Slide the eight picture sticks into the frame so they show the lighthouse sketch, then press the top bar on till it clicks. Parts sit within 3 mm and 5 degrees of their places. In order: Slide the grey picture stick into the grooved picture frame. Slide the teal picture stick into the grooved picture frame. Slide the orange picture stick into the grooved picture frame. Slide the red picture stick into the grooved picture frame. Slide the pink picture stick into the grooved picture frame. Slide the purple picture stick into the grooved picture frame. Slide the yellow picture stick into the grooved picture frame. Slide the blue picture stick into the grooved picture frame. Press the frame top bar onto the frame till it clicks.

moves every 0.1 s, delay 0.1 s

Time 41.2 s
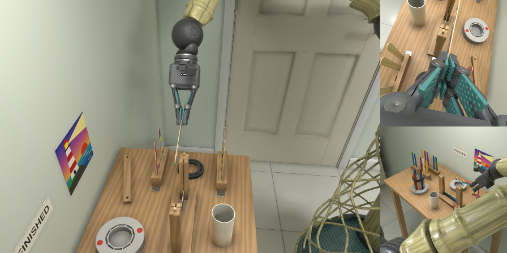C537 R497619418494579439401501511000e562502529

R503524489490500501500
R502520494e494531512
R502516498e496517505
R501509500e497506500
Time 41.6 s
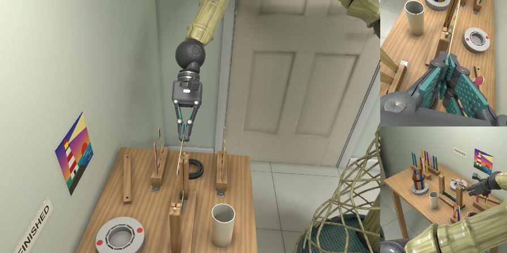C537 R498628414493571430401501511000e558520537

R501503500500500500538
hold
hold
hold
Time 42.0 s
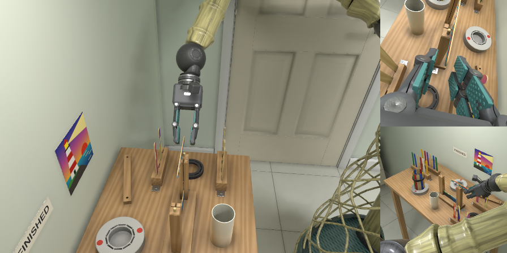C537 R498630414492570429401501511043e558522538

R500499498501500500500
R500498493506500499500
R499497487512500499500
R498496482515500499500e489448440
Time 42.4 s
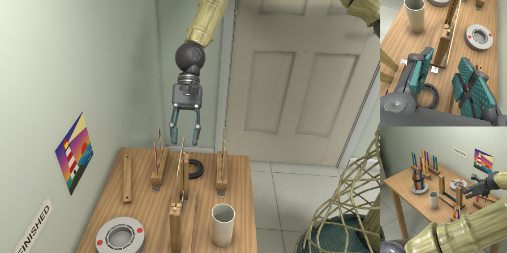C537 R498629412493574433401501511044e556518534

R499495480517500499500e492450434
R500495481517500499500e495452429
R499495483517500499500e498455425
R498496482517500498500
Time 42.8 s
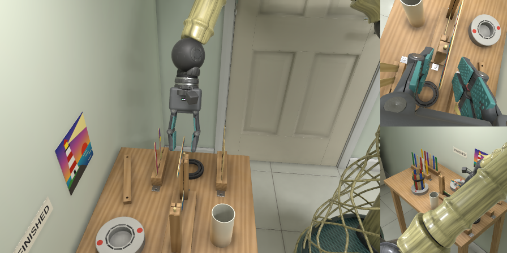C537 R497628405495588453401500511044e552496506

R498496479518500498500
R499496477519500498500
R499495477519500498500
R498495478518500499500
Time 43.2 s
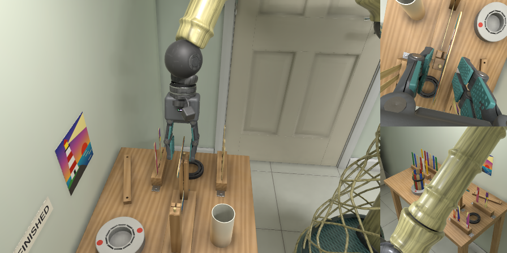C537 R496626396499598478401501511044e553482473

R498497481516500499500e509494438
R499498485512500499500
R499499493506500500500
R500499499502500500500
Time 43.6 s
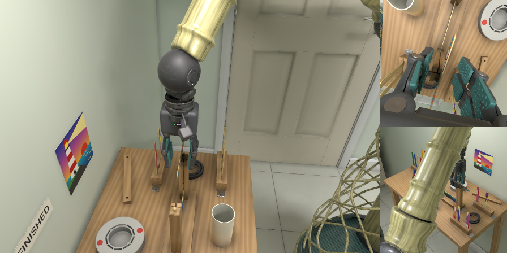C537 R495625388500600499401501511044e556479446

hold
hold
R500500499500500500460
R500500500500500500460
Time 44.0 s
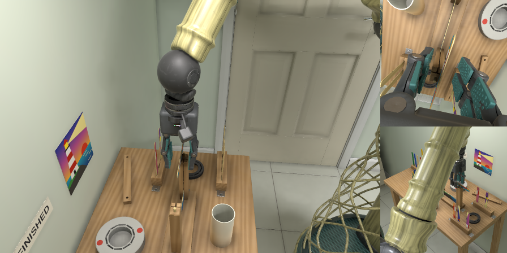C537 R495624388501600500401501511044e557479444

R500500500500500500460
R500500500500500500477
hold
hold
R501498499
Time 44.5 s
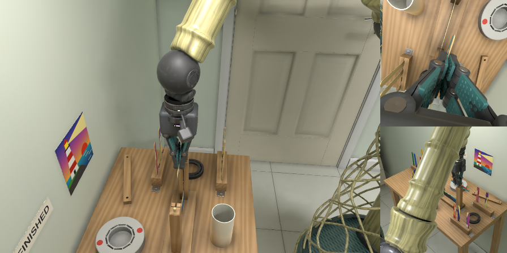C537 R495624388501600500401501511001e556479444

R500491498
R500486491
R500490477
R500496465e499506480
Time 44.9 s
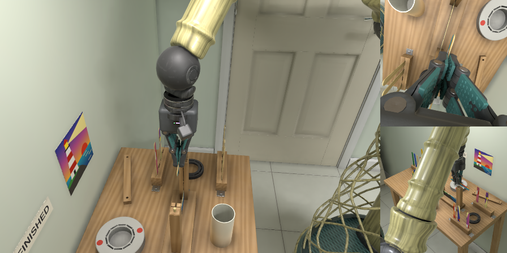C537 R495621387501600500401501511001e558478444

R500500459
R500503465
R501507478
R500510490
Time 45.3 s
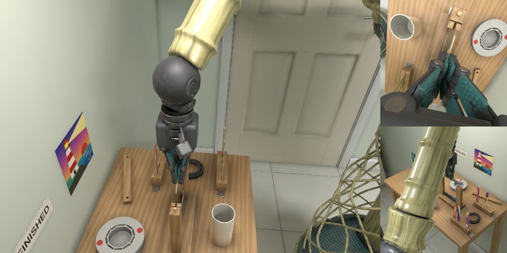C537 R495621371501600501401501511001e557481433

hold
hold
hold
hold
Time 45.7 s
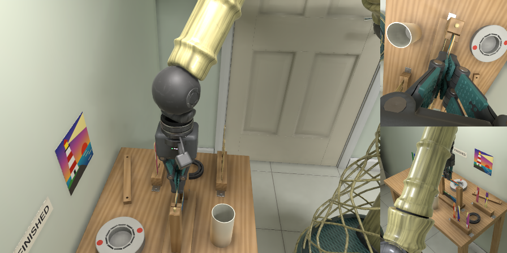C537 R494624369501600500401501511001e556483431

hold
R500504500
R501509500
R501515500
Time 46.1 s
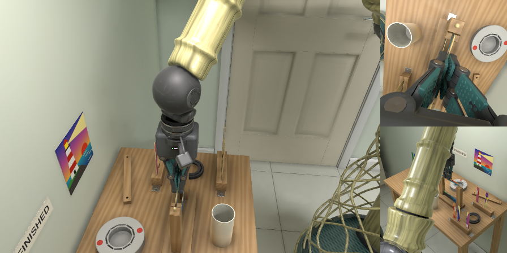C537 R495624369501600500401501511001e556483430

R501522500e490513497
R501532499
R501539499
R501541499
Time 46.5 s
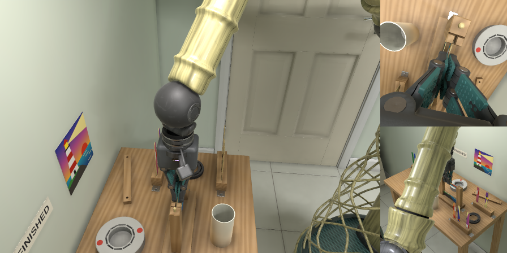C537 R495633369500600500401500511001e553488428

R501537499
R501529500e489520495
R501520500e491515499
R501510500e496507499
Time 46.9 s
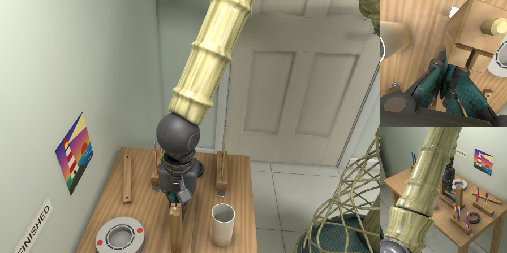C537 R495649369500600500401500512001e548498423

Re499502499
hold
hold
R501500500499500500516
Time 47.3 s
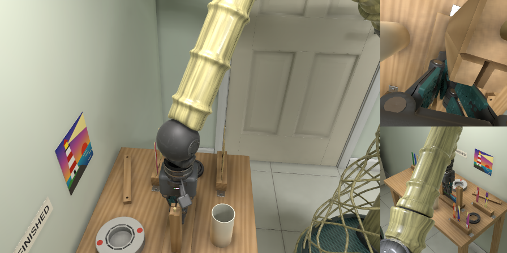C537 R495652369500600501401500512001e547500423

hold
hold
hold
R500493500
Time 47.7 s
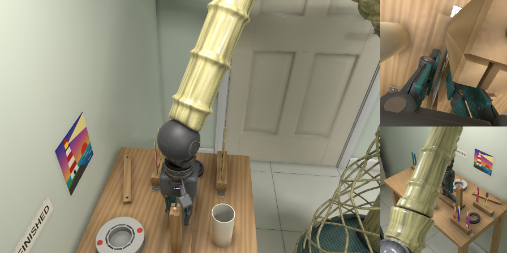C537 R495652369500600500401500512022e547500423

R500482500
R500467500
R500454500
R500447500e515470517
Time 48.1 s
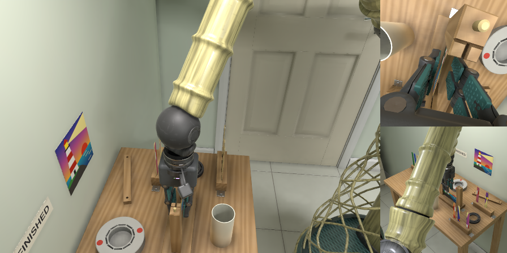C537 R495642369500600500401500511022e550495425

R501445500e516471519
R505454507497500500500
R513467517490500500500
R520480526485500501514
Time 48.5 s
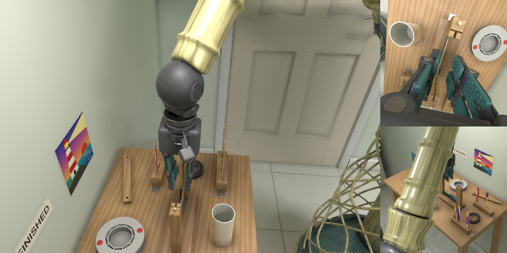C537 R496620371499600496401500512022e557481434

R523492532482500501500
R525499532481500501500e497498581
R525501531481500502500e497506586
R525500532481500502500e501512584
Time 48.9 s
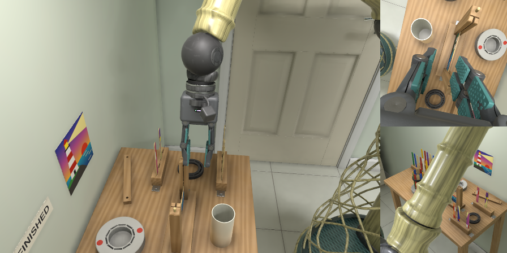C537 R507617384497595469401500511036e559475464

R526499533481500501500e504517583
R525500530482499501500e505523579
R522502527484499501500e505530575
R520507525485500501500e505539574
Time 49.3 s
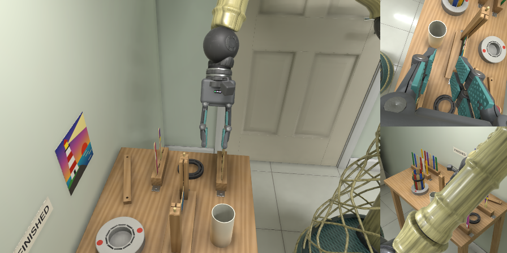C537 R518617397494583444401500511036e561481499

R518520522487500501500e499552566
R516534519489500501500
R509534511493500500500
R503526503
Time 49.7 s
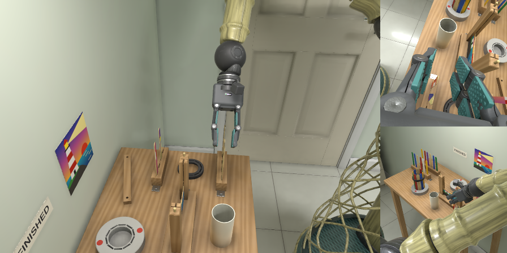C537 R525627406492571430401500511036e561502528

R501513498
R501504498
hold
hold
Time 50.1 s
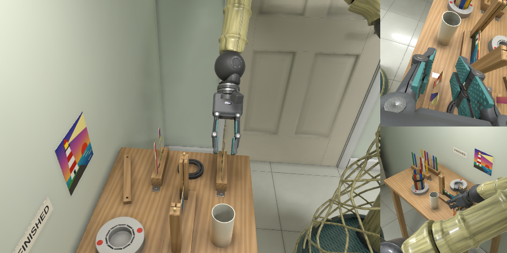C537 R526632406492570429401501511036e558510531

R499499499500500500479
R499499497500500500464
R500499498
hold
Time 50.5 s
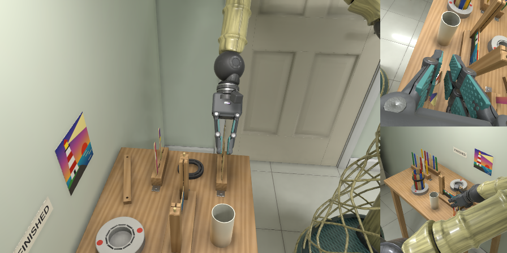C537 R525632406492570429401501511003e558510531

hold
R500498500
R500489499
R500478499
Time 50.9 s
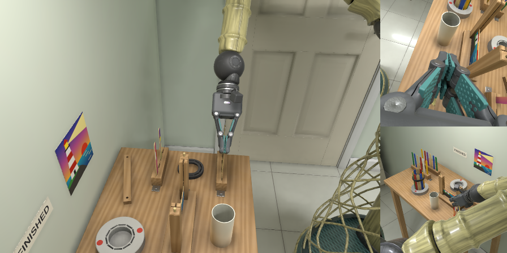C537 R525632406493570429401501511000e558510531

R500468500
R500460500
R501454500
R501450499
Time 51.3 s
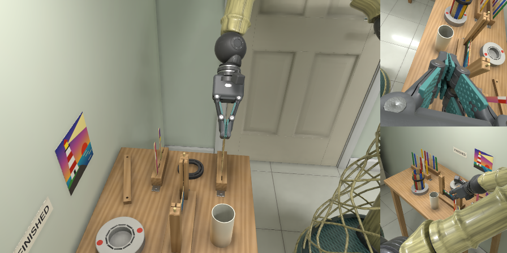C537 R525617406492570429401501511000e565501532

R500447499e529470505
R499450498502500500500e527472501
R495459491507500499500e519462477
R491472483513500499500e509451449
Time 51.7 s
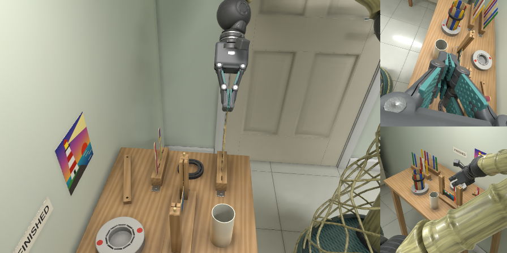C537 R525595406492572431401501511000e577487533

R488487477517500498500e501453433
R487499475518500498500
R486505477518500498500
R486506479518500499500
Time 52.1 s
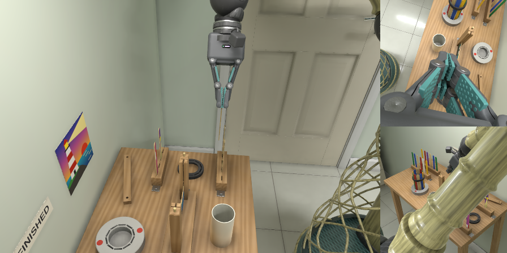C537 R519590397495587451401501511000e578468507

R487508479518500499500
R488508479519500499500
R488510481518500498500e498494426
R487512482518500498500e497501430
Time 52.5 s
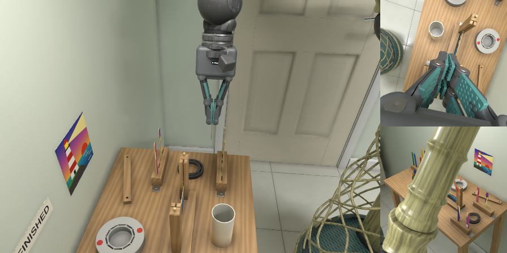C537 R513593388498597477401501511000e578459471

R487514483518500499500e497507431
R488515484518500499500e498511431
R488515484518500499500e498516434
R488516486519500498500
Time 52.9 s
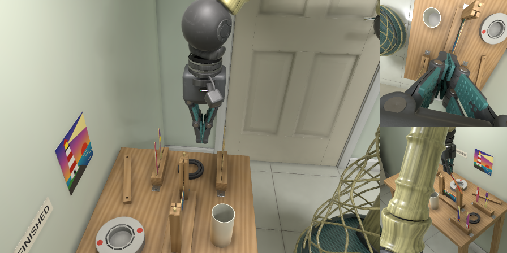C537 R507600381501600503401501511000e576461441

R487518488519500498500
R487519489518500499500
R489519491518499499500
R489519493518499499500
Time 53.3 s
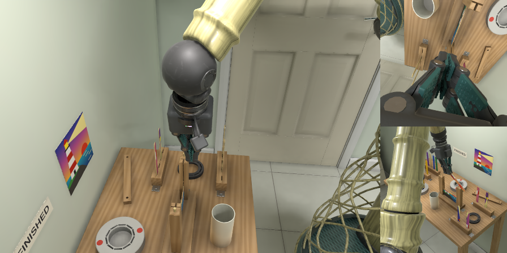C537 R502608376505595531401501512000e574472415

R488520494518500499500e492538455
R488521495518500499500e491541460
R489522497519500498500e491544462
R490522498518499498500e487544472
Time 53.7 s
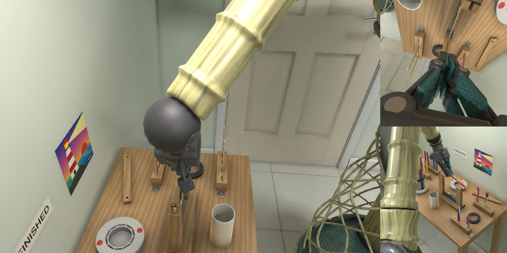C537 R496616374507583556401501512000e570489395

R492523499514499499500e483538486
R495524501509500500500e486531491
R498520502e492520494
R500514500
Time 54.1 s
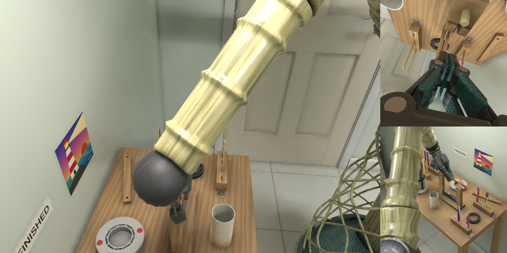C537 R493627374509571570401501512000e564506387

R501507499
R501503500500500500538
hold
hold
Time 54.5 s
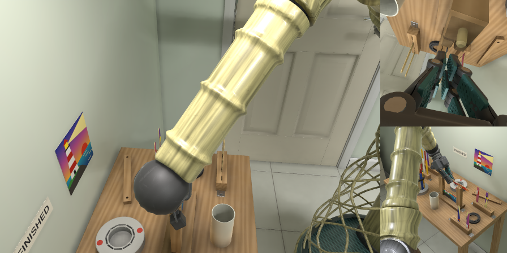C537 R493630373509571570401501512016e563509385

R500499500
R500499501499500500500
R500498504494500501500
R501497507488500501500
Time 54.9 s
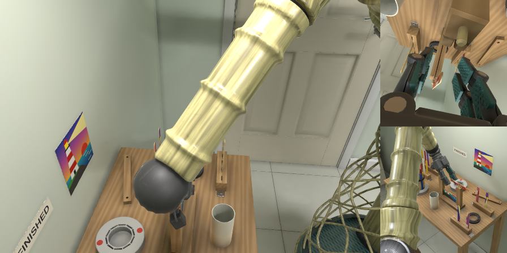C537 R493630374509572569401501512044e563509386

R501494511483500501500
R501494511481500502500
R501495511481500502500e495466544
R502495512482500502500e493470548
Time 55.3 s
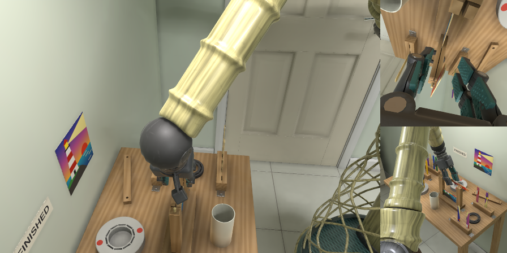C537 R494628378506587549401501511044e562496398

R501494513481500502500
R501495513481500502500
R502495513481500501500
R502495513482500501500
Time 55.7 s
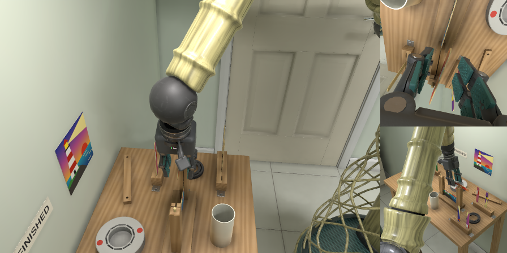C537 R495626383503597523401500511044e560484419

R501496513484501501500
R501497511486501501500
R501498505492500501500
hold
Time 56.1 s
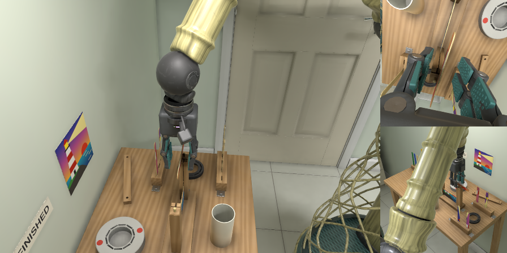C537 R495624389501600501401501512044e557479441

hold
hold
R500500501500500500460
R500500501500500500460
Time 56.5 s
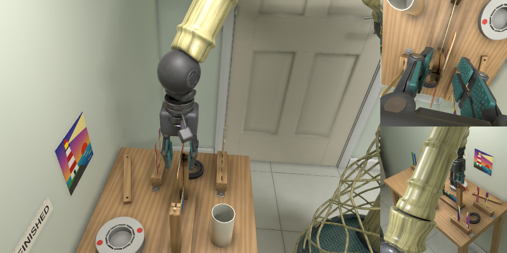C537 R495624388500600500401500511044e557478443

R500500499500500500460
hold
hold
hold
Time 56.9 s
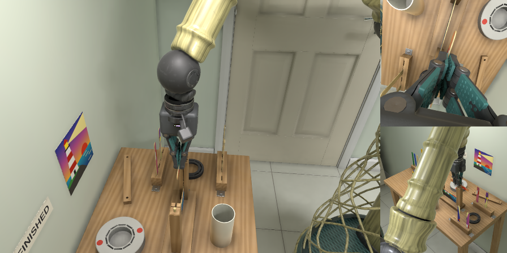C537 R495624388500600500401500511001e557478443

R500498499
R500491494e501499504
R500485485e502498500
R500489469e502502484
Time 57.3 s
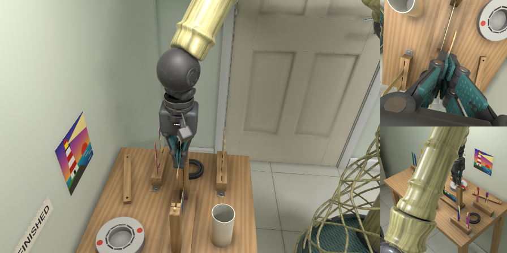C537 R495622386500600500401500511001e557478443

R500497456500500499500e499508471
R500507461
R500511477
R500508492
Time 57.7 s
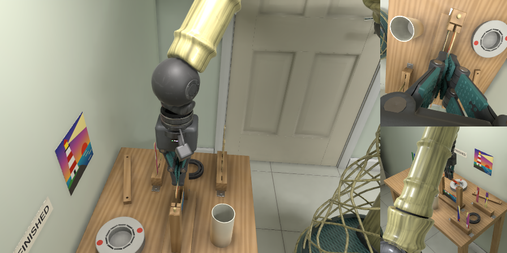C537 R495622371502600501401502511001e557481434

R500502499
hold
R501500499
hold
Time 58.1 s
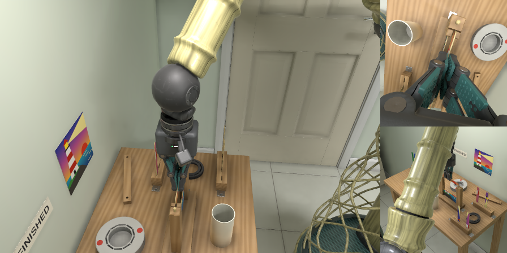C537 R495623370501600500401501511001e556483432

hold
R500503500
R500507500
R500512500
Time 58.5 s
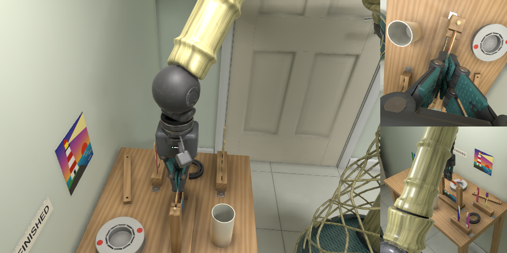C537 R495624370501600500401501511001e556483431

R501516500
R501525499e491514495
R501533499
R501536499
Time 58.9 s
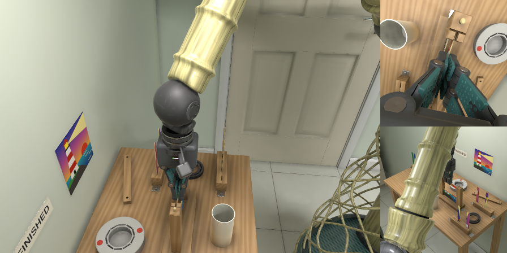C537 R495633370501600500401501512001e554487429

R501533499
R501525499
R501517499
R501508499e495506502
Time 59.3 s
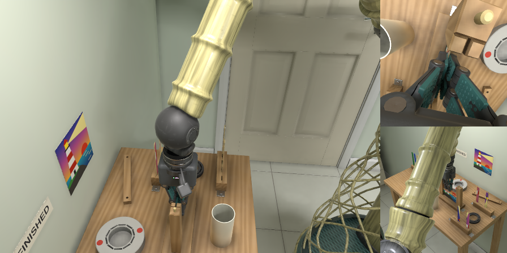C537 R495646370501600500401501512001e550495424

Re497503504
R501502500
hold
R501501499499499500516
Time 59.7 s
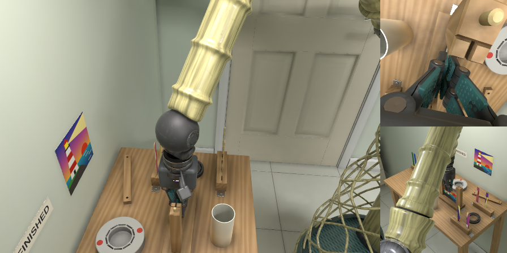C537 R495647370501600501401501512001e549496424

hold
R501501499498500500500
R500500500
R500497500
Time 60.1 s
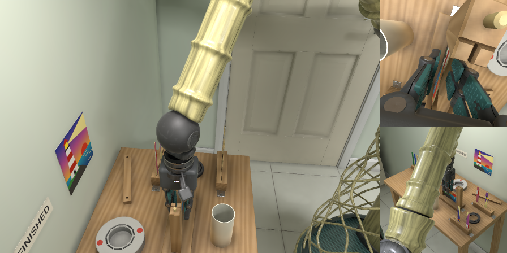C537 R495647370501600500401501511022e549497424

R500488500
R500476500
R500462500
R500453501e514473515
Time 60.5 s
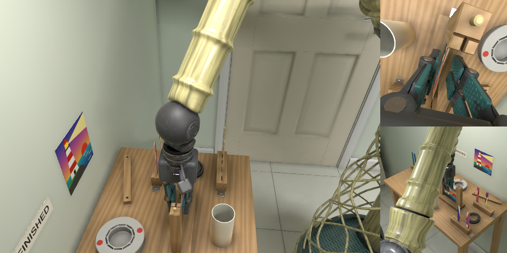C537 R495640370501600499401501511022e550493426

R499449503499500500500e514472521
R497452507497500500500e512475528
R492466517492500500500e502484546
R488484527486500501514e491496566
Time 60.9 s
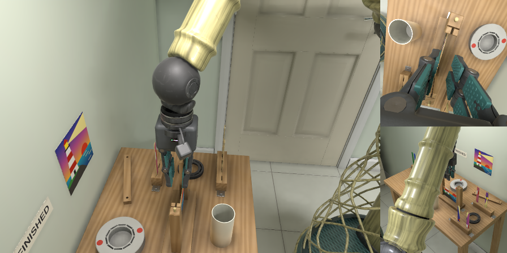C537 R494619372500600496401501511022e557481435

R485496534482500502500
R484499535481500502500
R485499534481500501500
R486500533482500501500e492524576
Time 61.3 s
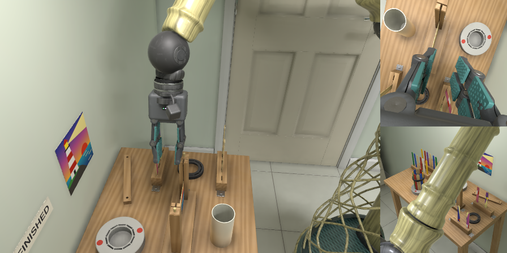C537 R488617386497595470401501511036e552482466

R485501534482500502500e497524568
R485501533482500502500e499529568
R486502533482500502500e500538570
R486507533482500502500e501544567
